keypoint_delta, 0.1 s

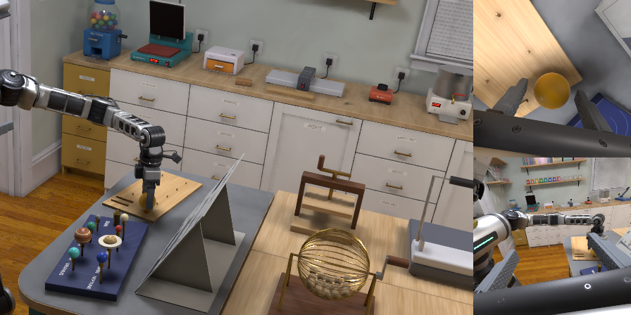R -520 568 1357, 29 7 95, 95 -13 -28, 110. L -158 889 1682, 0 100 -1, 27 0 -96, 74. Camera 1826, 5 39 92, 99 -13 0

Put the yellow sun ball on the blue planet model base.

R500500500 L500508500500500500500500500
